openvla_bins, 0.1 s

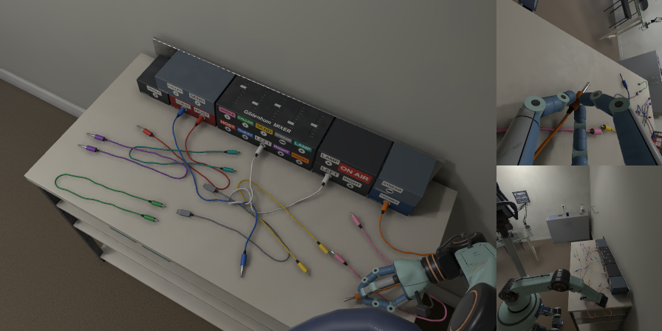R 273 301 997, -81 45 38, -47 -88 5, 10, tips 0 -14 146, 8 5 144, -13 9 146. Base. Camera 1046, 2 -52 -86

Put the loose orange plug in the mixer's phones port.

128 127 127 128 128 128 0 128 128 128 128 128 128 128 128 128 128 128 128
